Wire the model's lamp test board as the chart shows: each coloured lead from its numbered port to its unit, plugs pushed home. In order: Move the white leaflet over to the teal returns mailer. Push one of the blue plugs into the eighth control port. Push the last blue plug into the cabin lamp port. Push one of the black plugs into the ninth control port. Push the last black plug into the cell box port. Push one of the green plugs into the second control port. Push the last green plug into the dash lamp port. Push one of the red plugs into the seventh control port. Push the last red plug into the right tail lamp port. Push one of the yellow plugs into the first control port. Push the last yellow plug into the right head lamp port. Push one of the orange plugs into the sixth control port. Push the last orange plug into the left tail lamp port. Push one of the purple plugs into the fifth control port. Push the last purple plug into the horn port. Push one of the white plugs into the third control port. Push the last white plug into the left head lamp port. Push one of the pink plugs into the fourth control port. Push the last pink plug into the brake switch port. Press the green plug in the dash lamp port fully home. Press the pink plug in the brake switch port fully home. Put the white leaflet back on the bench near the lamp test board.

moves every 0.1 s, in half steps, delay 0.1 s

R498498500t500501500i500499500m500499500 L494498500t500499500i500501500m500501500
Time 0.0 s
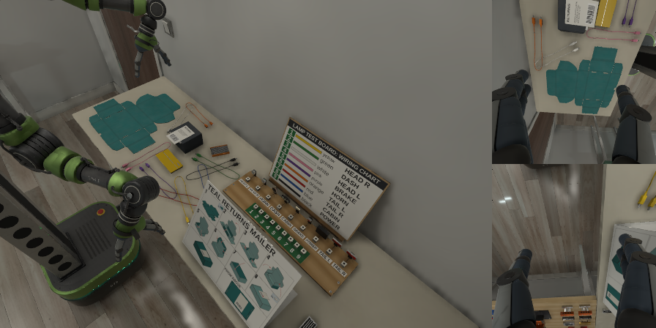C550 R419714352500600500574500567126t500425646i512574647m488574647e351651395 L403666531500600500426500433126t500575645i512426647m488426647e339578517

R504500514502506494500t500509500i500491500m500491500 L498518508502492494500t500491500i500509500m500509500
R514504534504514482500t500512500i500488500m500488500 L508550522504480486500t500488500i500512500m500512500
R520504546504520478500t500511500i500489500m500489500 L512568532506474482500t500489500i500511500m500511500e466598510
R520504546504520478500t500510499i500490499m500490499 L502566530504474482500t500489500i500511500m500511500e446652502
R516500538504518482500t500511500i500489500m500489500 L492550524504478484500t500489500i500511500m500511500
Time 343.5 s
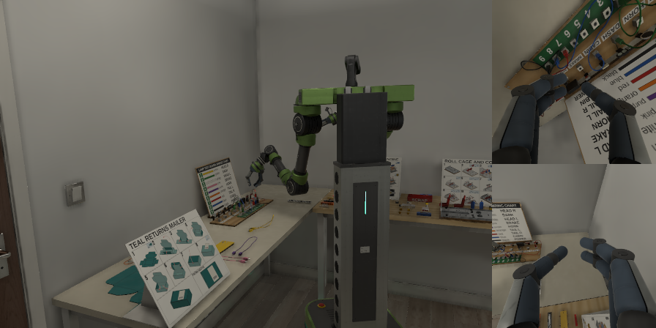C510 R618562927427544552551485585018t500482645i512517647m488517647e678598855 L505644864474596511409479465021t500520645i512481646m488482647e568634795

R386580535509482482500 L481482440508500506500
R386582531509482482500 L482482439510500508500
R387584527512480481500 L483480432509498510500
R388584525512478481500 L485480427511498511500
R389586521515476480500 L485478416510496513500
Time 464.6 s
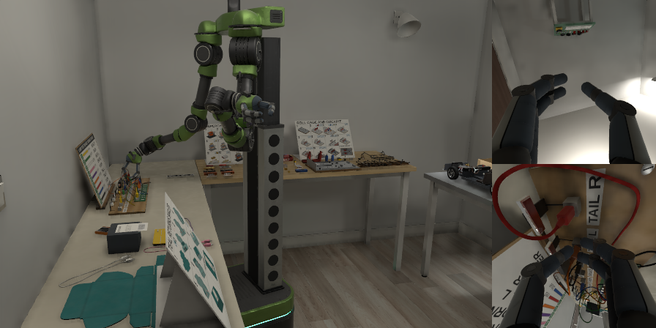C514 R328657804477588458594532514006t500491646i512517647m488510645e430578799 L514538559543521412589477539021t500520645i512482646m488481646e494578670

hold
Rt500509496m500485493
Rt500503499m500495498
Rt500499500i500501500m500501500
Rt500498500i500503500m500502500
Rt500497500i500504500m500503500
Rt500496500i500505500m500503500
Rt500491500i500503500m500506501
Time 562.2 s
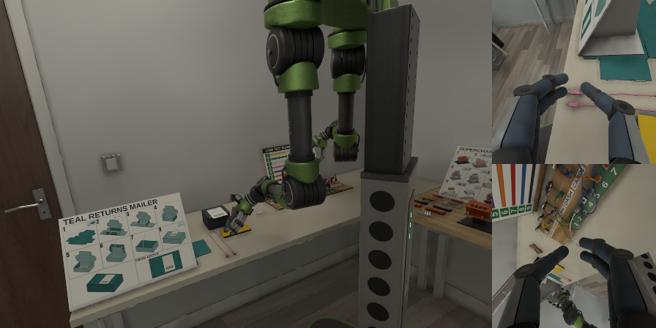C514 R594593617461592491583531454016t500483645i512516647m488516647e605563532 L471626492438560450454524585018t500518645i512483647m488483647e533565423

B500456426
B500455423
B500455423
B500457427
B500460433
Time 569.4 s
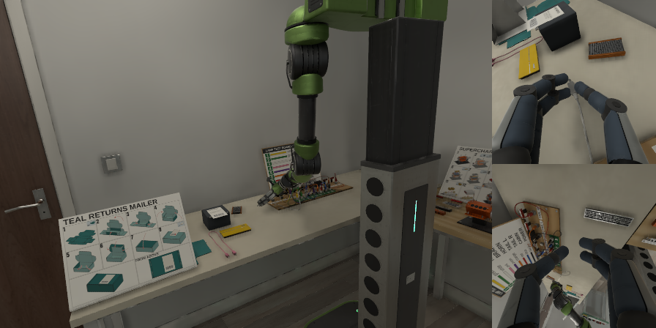C514 R687593623461592508556531423016t500483645i512516647m488516647e663563540 L508636579419555480497529596005t500509645i512483647m488490645e552563495

L516490525537470483500
L516490526537470483500
L519488528537470485500
L519488530537470485500
L520486532537472485500
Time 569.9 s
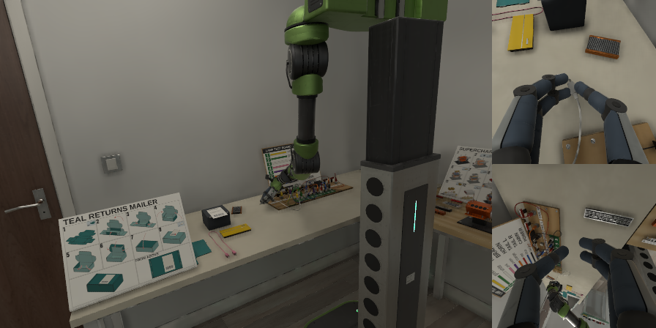C514 R687593623461592508556531423016t500483645i512516647m488516647e663563540 L511634584430568480479506597005t500509645i512483647m488490645e552563498

L520486532537472483500
L522486531537472483500
L522486531535470483500
L522484531535470485500
L522484531535470485500
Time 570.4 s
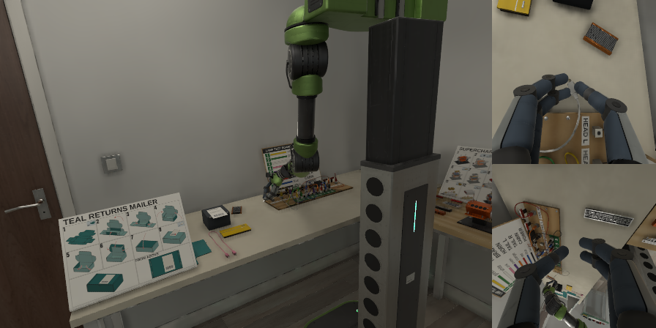C514 R687593623461592508556531423016t500483645i512516647m488516647e663563540 L515632591441580486460486590005t500509645i512483647m488490645e552562501

L522484531537470485500
L521484529537470483500
L521484527537470483500
L521484527537470483500
L519484528537470485500
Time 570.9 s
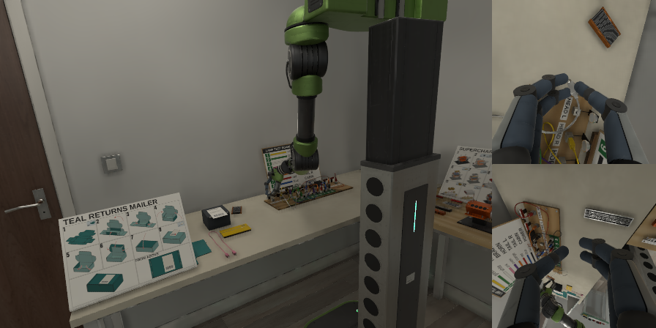C514 R687593623461592508556531423016t500483645i512516647m488516647e663563540 L520630598452588496440471575005t500509645i512483647m488490645e553561504

L518486526537470485500
L518486524537470485500
L515486523537470483500
L514486521537470483500
L513488521537470485500
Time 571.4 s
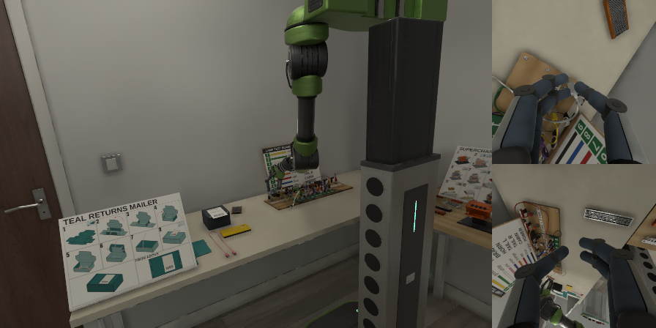C514 R687593623461592508556531423016t500483645i512516647m488516647e663563540 L524627604461592510424462552005t500509645i512483647m488490645e553561505

L512490519535470485500
L511490517535470485500
L511492516535470485500
L509494516537470485500
L508494514537470485500
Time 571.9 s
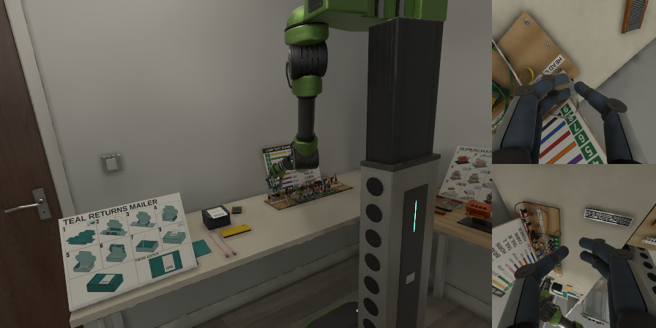C514 R687593623461592508556531423016t500483645i512516647m488516647e663563540 L527625608467591525411461525005t500509645i512483647m488490645e554561506

L506500513535472485500
L504526507526480488500
L501554502515488494500
L500564500
L499558498
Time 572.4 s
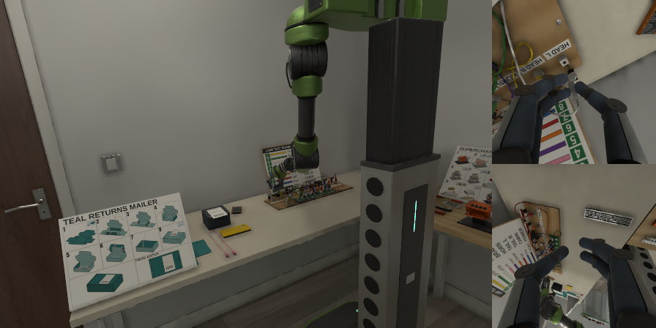C514 R687593623461592508556531423016t500483645i512516647m488516647e663563540 L528628611469587539406466503005t500509645i512483647m488490645e554560507

L499536498
L499520496
hold
L499500498
hold
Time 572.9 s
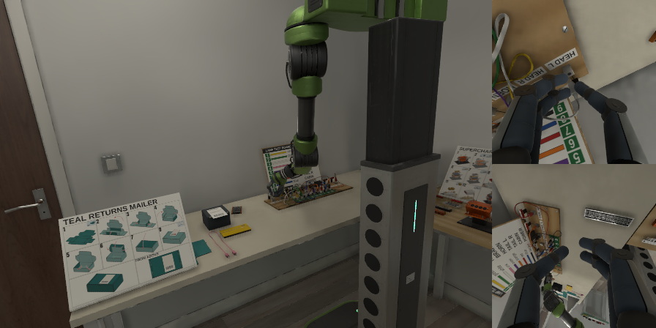C514 R687593623461592508556531423016t500483645i512516647m488516647e663563540 L528636611469587539406466501005t500509645i512483647m488490645e554559510

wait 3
L499498498
hold
hold
L497500497500502500500
L493504496501504502500
L492510494
L494514495
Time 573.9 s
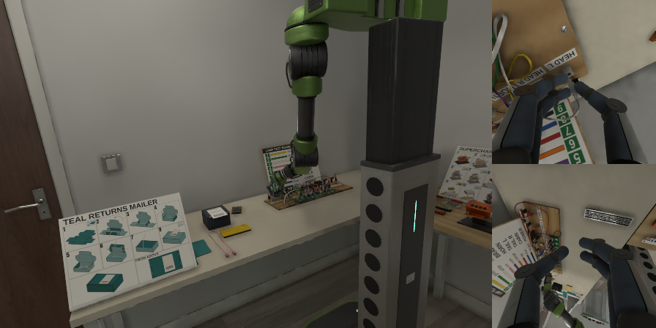C514 R687593623461592508556531423016t500483645i512516647m488516647e663563540 L527636611469587539406466503005t500509645i512483647m488490645e554559510

L496516495
L499516496
L499516498
L499516498
L497516497
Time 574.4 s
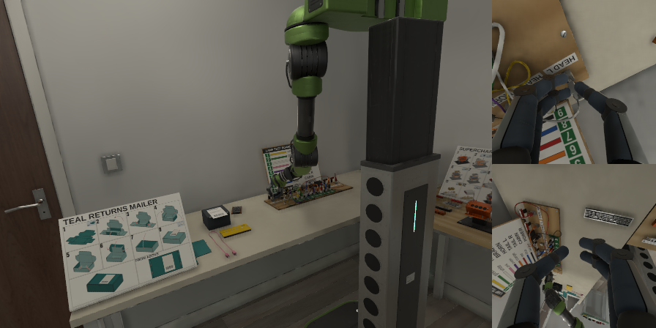C514 R687593623461592508556531423016t500483645i512516647m488516647e663563540 L527639611469586540406465503005t500509645i512483647m488490645e554559511

L494516495
L496516495
L498514494
L500512494
L501512496
